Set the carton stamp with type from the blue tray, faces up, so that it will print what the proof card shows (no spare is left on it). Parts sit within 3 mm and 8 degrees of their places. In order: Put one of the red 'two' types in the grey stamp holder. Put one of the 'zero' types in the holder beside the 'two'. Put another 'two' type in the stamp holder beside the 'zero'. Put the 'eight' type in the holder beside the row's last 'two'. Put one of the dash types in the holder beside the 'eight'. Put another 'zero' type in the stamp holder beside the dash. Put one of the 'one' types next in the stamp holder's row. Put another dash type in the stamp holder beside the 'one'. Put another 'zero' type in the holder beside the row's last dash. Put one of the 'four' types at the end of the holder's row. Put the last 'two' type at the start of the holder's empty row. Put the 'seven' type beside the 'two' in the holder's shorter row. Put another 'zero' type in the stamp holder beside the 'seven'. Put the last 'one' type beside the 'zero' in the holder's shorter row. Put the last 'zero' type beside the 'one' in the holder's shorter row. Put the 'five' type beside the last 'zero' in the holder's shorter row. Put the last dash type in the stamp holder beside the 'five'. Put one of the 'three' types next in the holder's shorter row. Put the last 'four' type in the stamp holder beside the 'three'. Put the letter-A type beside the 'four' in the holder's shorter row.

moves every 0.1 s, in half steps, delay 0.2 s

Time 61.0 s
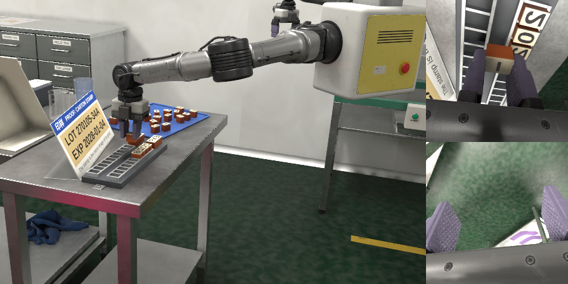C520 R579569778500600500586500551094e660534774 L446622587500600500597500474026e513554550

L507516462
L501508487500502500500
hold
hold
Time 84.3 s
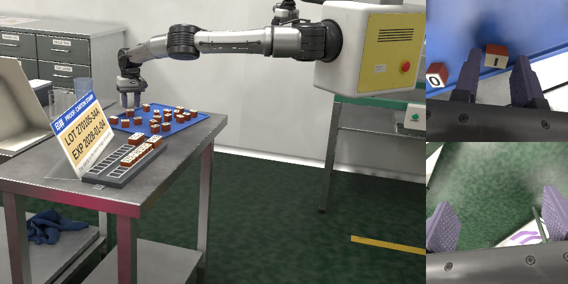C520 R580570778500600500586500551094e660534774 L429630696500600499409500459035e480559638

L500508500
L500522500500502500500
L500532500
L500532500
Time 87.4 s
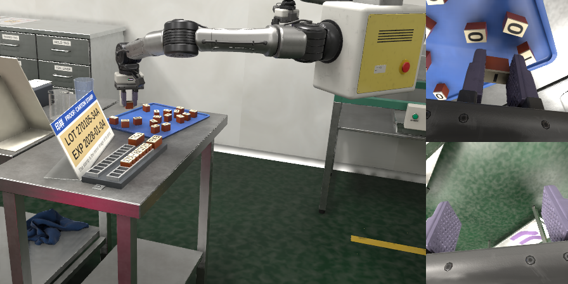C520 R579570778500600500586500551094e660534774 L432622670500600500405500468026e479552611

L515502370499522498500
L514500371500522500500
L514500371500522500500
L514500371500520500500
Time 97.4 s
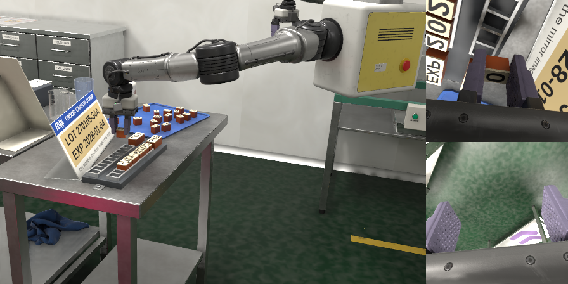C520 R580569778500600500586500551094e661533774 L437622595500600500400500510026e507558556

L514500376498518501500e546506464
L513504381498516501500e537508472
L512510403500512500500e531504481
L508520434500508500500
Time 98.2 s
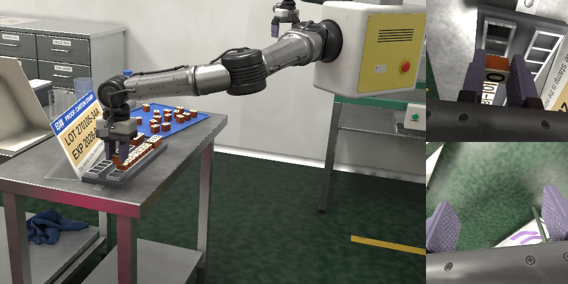C520 R580570778500600500586500551094e660534774 L442625553500600500404500529026e521560544

L500500500
L500504500
L500514500
L499524503
L499526503
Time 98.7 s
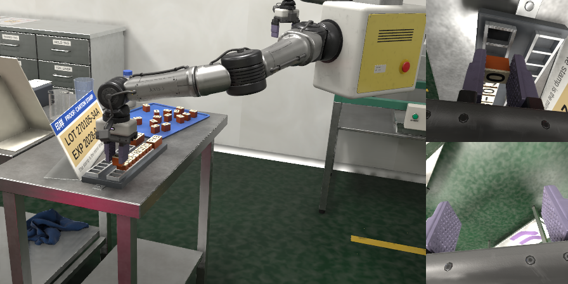C520 R580570778500600500586500551094e660534774 L442625553500600500404500529026e521560544

L501522502
L500518500
L499516498
L499512498
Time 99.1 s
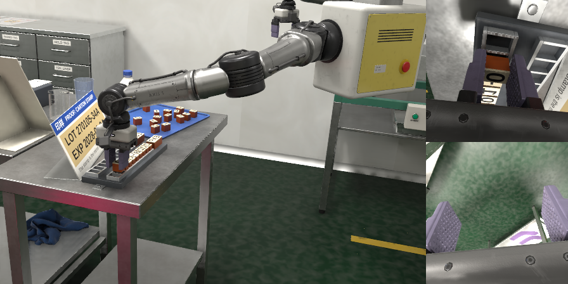C520 R580570778500600500586500551094e660534774 L442630553500600500404500529026e520562545

L500510500
hold
hold
hold
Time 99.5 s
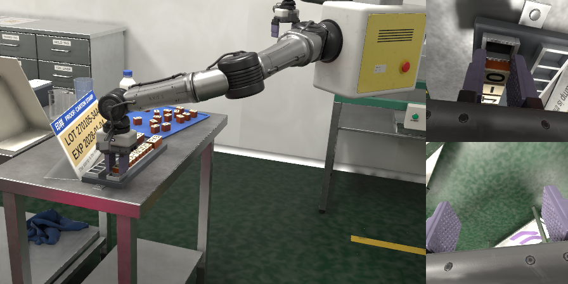C520 R580569778500600500586500551094e660534774 L442633553500600500404500529026e520562545

L500502500500500500510
L500502500500500500509
hold
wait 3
L500488500
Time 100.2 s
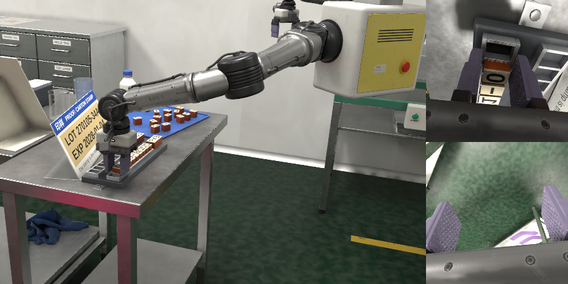C520 R580570778500600500586500551094e660534774 L442633553500600500404500529035e520562545

L501466502
L506450525498496501500
L512450561494490501500
L518464600489482502500e496482500
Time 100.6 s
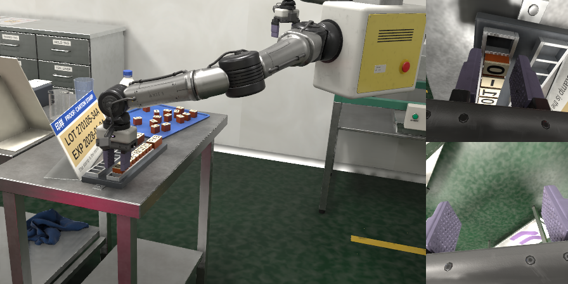C520 R580569778500600500586500551094e660534774 L442629554500600500404500529035e520561545

L523482623488472500500e483490511
L527494630488462500500e472496520
L528498631488452500500
L528500631488448500500
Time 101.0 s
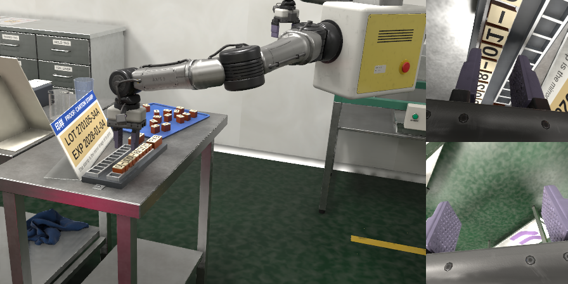C520 R580569778500600500586500551094e660534774 L446622574499600493401500514035e520558545

L528502631489446497500
L528500631491446496500e434500560
L528500631491446496500
L530498630490446495500
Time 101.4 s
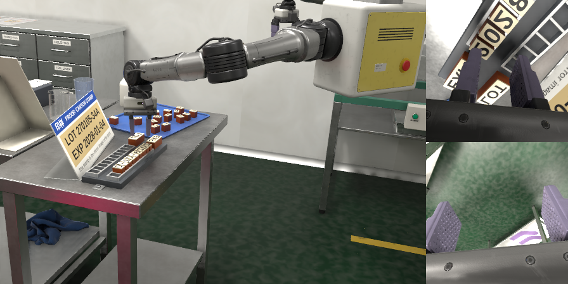C520 R580570778500600500586500551094e661533774 L451622598502599485402500483035e510556553

L531498632490446495500
L529500633491446494500
L529500633493446493500
L529498633492444491500
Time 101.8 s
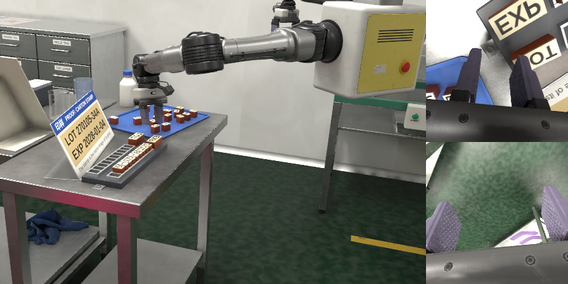C520 R579569778500600500586500551094e660534774 L458622628513597480418499443035e496555568

L532498634492446491500
L530500635494446490500e460492605
L530500635496446490500e468492607
L528498636496446490500
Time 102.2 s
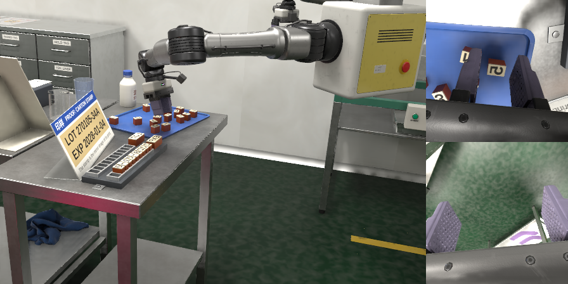C520 R579570778500600500586500551094e660534774 L465622655526595482445499417035e485554590

L530498635497450488500
L530502630498456489500
L527510627498464489500
L523522601499474491500
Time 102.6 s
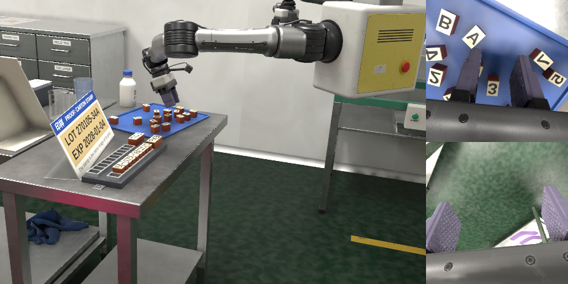C520 R579570778500600500586500551094e660534774 L471622683539592491479500402035e479553612

L514532564501484494500
L506530529
L500518507501498502500
hold
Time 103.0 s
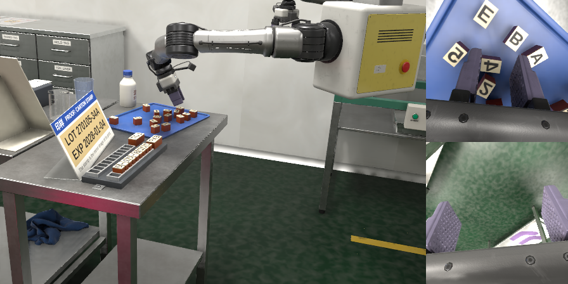C520 R580569778500600500586500551094e660534774 L475627701544590497495499400035e479557629

hold
hold
hold
L502514499e500498504
L502528499
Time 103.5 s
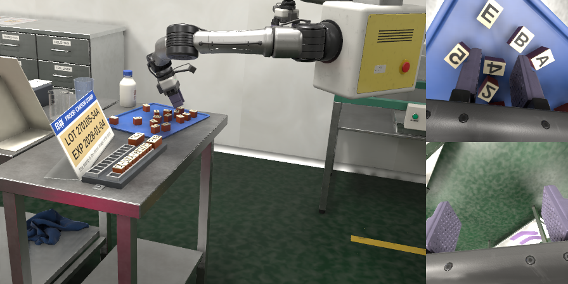C520 R580570778500600500586500551094e660534774 L475628702544590498495500400035e479558631

L502532499
L500526500
L498514501
hold
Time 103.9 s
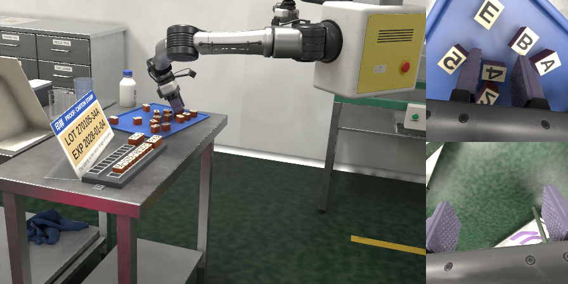C520 R580570778500600500586500551094e660534774 L475633702544590498495500400035e479559632

L500502500
hold
hold
hold
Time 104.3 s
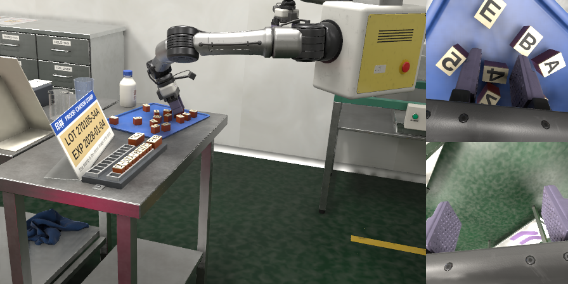C520 R579570778500600500586500551094e660534774 L475634702544590498495500400035e480560632

L500498500500500500496
hold
hold
L500500500500500500496
hold
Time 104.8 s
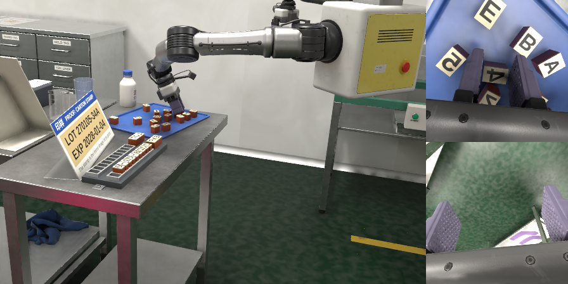C520 R580570778500600500586500551094e660534774 L475634702544590498495500400031e480560632

L500500500500500500496
hold
L500500500500500500496
hold
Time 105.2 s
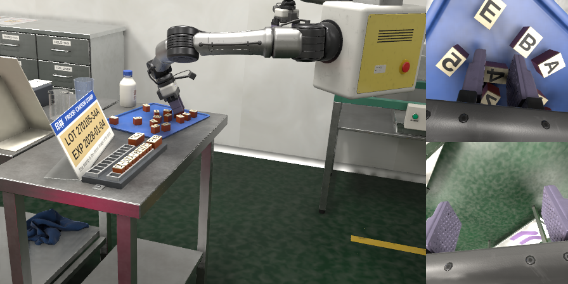C520 R580570778500600500586500551094e660534774 L475634702544590498495500400027e480560632

L500498500
L500484500
L500464500
L497446492
L495438477500502500500
L488446446500508500500
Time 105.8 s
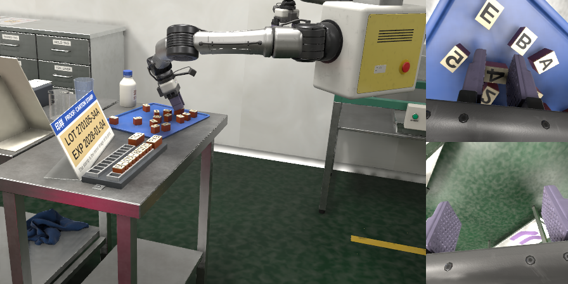C520 R580570778500600500586500551094e660534774 L475631702544590498495500400026e479558631

L482462407499516498500
L476482378499526498500e503484406
L474494368499536498500
L474500368500544500500
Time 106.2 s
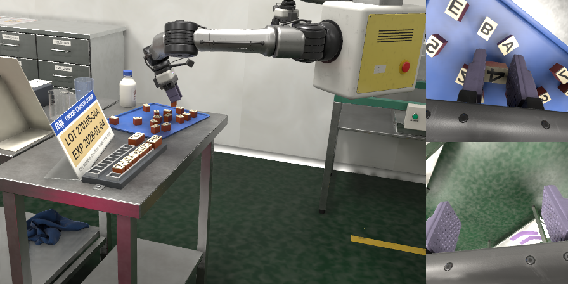C520 R579569778500600500586500551094e660534774 L472620688543590494488500401026e479554620

L473502366500548500500
L472500364500550500500
L470500365497552499500
L471500367498552501500
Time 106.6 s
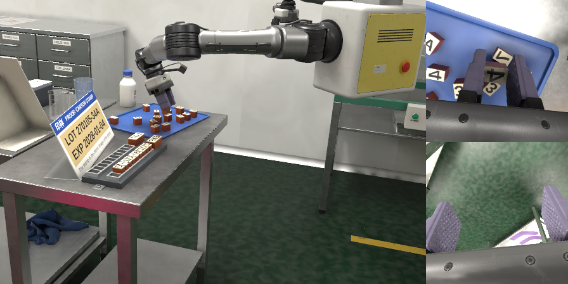C520 R580570778500600500586500551094e661534774 L466620661540590482458500409026e481553601

L471502367498552501500
L470502365500552500500
L470500365499552498500
L469500368498552501500
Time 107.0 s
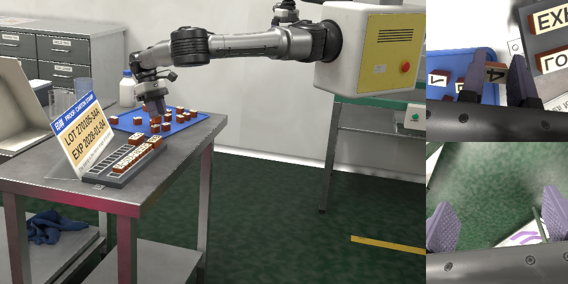C520 R580570778500600500586500551094e660534774 L460620633530590469428500430026e487554584

L469500368498552501500e552510425
L469500368500552500500
L470500370500552500500
L468500369498552501500
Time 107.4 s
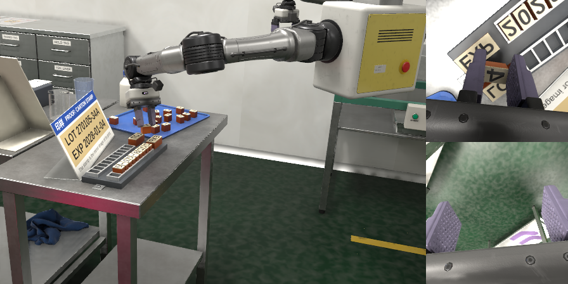C520 R579570778500600500586500551094e661534774 L454620606517590460408500461026e496555567

L469500371498552501500e561496438
L469500371500550500500e560498446
L469500371500548500500e558498450
L469502375501544502500e548490460
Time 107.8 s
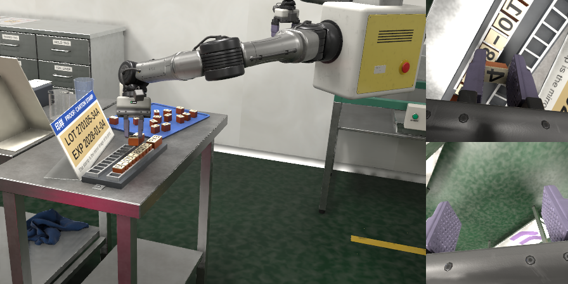C520 R579570778500600500586500551094e661534774 L448620579502590456400500497026e508555554

Re500510500 L471506379498536501500e544498468
L477506399501526502500e529500479
L484520432500516500500
L490520466
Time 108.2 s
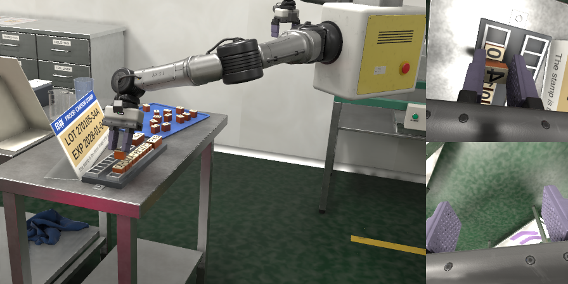C520 R580569778500600500586500551094e660534773 L442620553490590457403500524026e519554545

L497512488
hold
hold
hold
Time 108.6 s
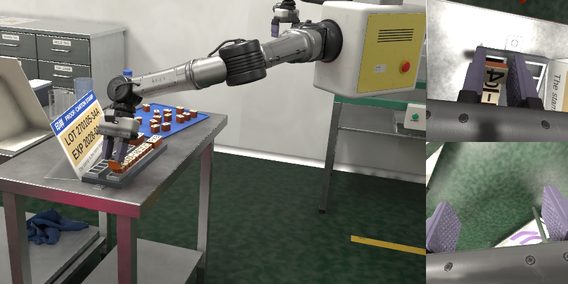C520 R580570778500600500586500551094e660534774 L440623547487590458404500529026e520554544

L498514501
L498526501
L498528501
L501522502
L501518502
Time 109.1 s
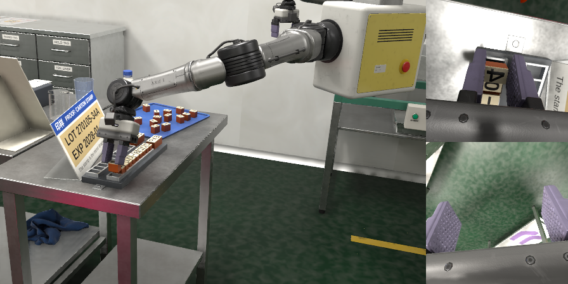C520 R580570778500600500586500551094e660534774 L440626547488590458404500529026e519555545

L500516500
L498512501
L500508500
L500504500
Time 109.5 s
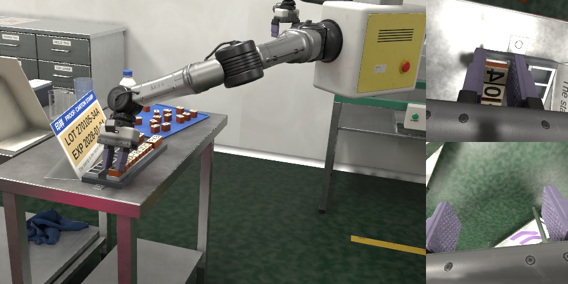C520 R580570778500600500586500551094e660534774 L440630547487590458404500529026e518556546

hold
hold
L500504500500500500510
L500504500500500500507
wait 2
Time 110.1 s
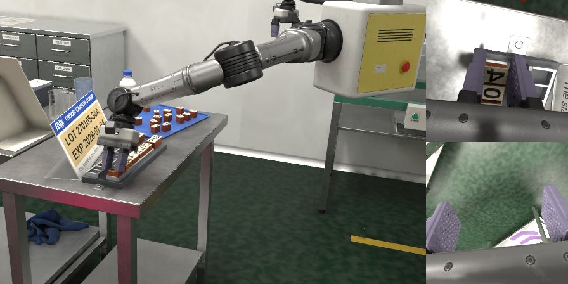C520 R579570778500600500586500551094e660534774 L440630547487590458404500529026e518556546

hold
hold
L500486500
L502464503e515496490
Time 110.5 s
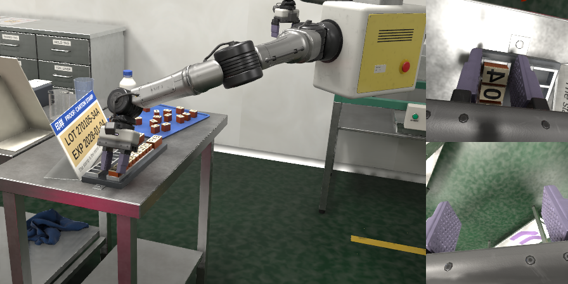C520 R580570778500600500586500551094e660534774 L440631547487590458404500529033e518556546

L505454530503500501500
L511462574506502499500
L514478614510502496500
L517490633511502495500e477506517
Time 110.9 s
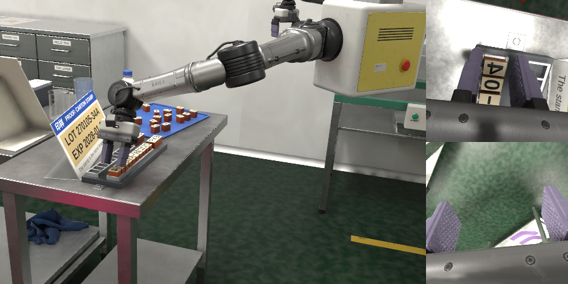C520 R579569778500600500586500551094e660533774 L441625549487590459404500529033e520555545

L519498639511504495500
L522500640511504495500
L520500641511504495500
L520502641511504495500e450508545
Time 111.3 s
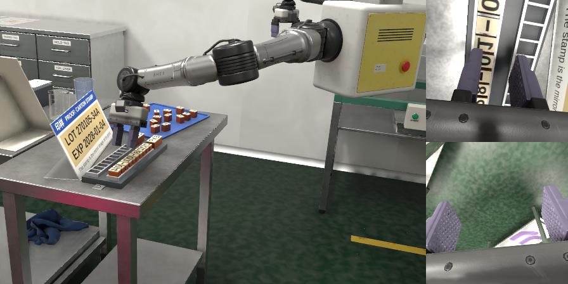C520 R580570778500600500586500551094e660534774 L444622574488593465405500531033e515555548

L520502641512504497500
L522500640512504497500
L520500638511504495500
L520500641511504495500
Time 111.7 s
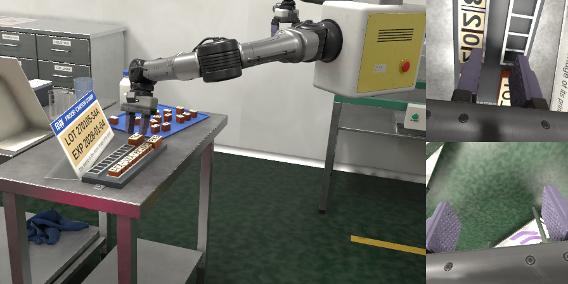C520 R579570778500600500586500551094e660534774 L448622603490596473406500534033e505556557

L520500641511506495500
L520500641511506495500
L520502638511504495500
L520500638511504495500
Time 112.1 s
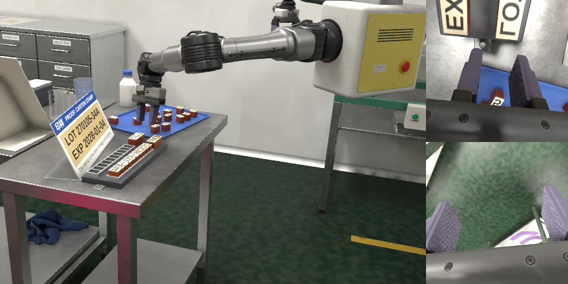C520 R579569778500600500586500551094e660534774 L453622632492598481407500537033e494554571

L520500638511504495500
L519500639511504495500e463492606
L522500640511504495500e469490609
L520498638511506495500e477492611
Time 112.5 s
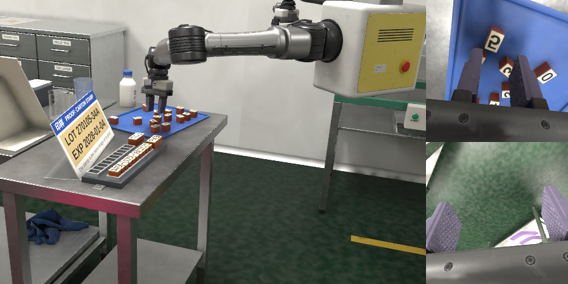C520 R579570778500600500586500551094e660534774 L457622660495599488408500540033e484553591

L520506634511504495500e486498613
L520516629511504495500
L515530604510502496500
L509540563
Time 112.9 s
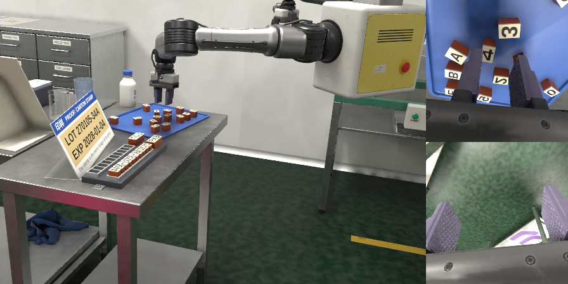C520 R579570778500600500586500551094e660534774 L461623689498600496409500542033e479552615

L503536524
L500520504
hold
hold
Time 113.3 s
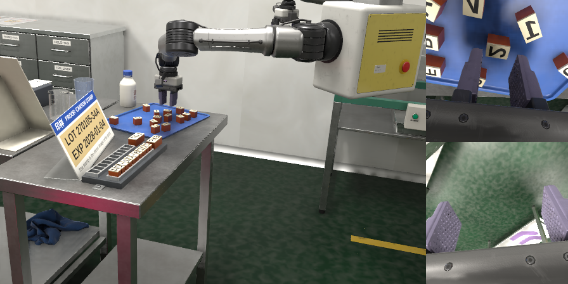C520 R580569778500600500586500551094e660534774 L463630704500600500410500543033e479555629

hold
L499516498
L499530498
L500534500
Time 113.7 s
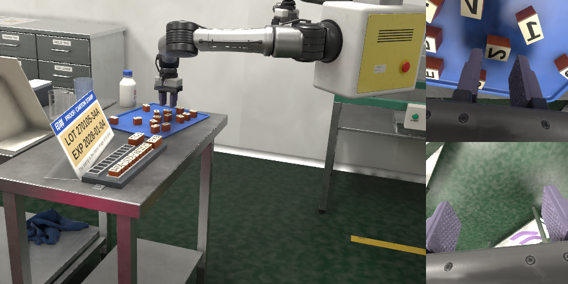C520 R579569778500600500586500551094e660534774 L463630704500600500410500543033e479555629

L500526500
hold
L499506498
hold
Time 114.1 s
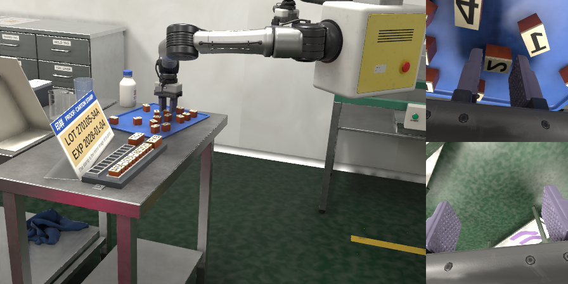C520 R580570778500600500586500551094e660534774 L463636704500600500410500543033e479558630

hold
L500498500500500500496
hold
hold
hold
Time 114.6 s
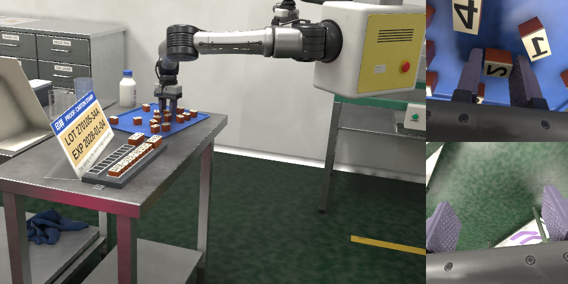C520 R580570778500600500586500551094e660534774 L463637704500600500410500543033e479558630

L500500500500500500496
hold
L500500500500500500496
hold
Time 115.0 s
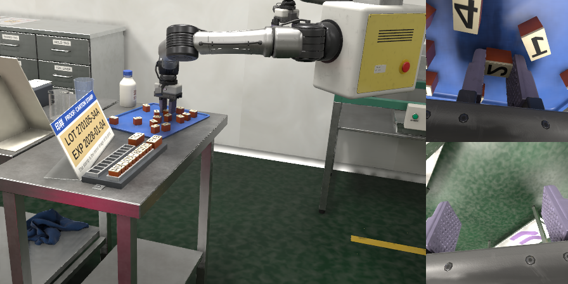C520 R580570778500600500586500551094e660534774 L463637704500600500410500543027e479558630

L500500500500500500496
L500498500
L500492500
L500474500
L499456498
L496440486
L493438467e497472457
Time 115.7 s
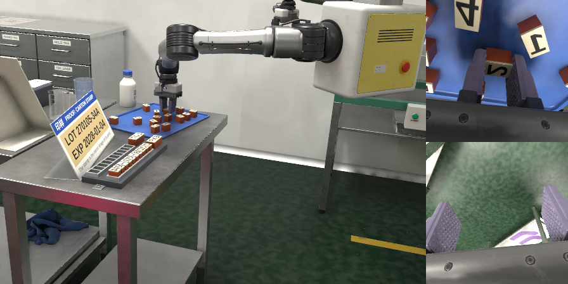C520 R580570778500600500586500551094e660534774 L463635704500600500410500543026e479557630

L485454427500498500500e499476423
L477474392500496500500e504488396
L473490370499496498500e512498379
L471498367499494498500
